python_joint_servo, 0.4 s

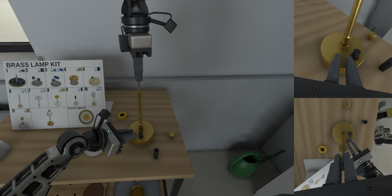R joints 139 29 -127 92 -48 83 145, 443 -154 1082, 0 0 -100, -99 16 0, 7. L joints 39 20 -59 101 -120 46 -18, 429 -107 847, 22 -83 -51, -97 -26 -1, 12. Torso joints 361. Base. Head -24 36. Camera 119 -36 1250, 74 -33 -59, -41 -91 0
right.servo_j([2.434, 0.504, -2.213, 1.603, -0.840, 1.452, 2.536])
right.gripper.move(0.007)
left.servo_j([0.684, 0.354, -1.034, 1.770, -2.095, 0.799, -0.313])
left.gripper.move(0.012)
torso.move(0.361)
base.move(0.000, 0.000, 0.000)
head.move(-0.426, 0.630)

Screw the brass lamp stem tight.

right.servo_j([2.441, 0.494, -2.229, 1.598, -0.827, 1.446, 2.629])
right.gripper.move(0.000)
left.servo_j([0.683, 0.350, -1.043, 1.755, -2.100, 0.811, -0.312])
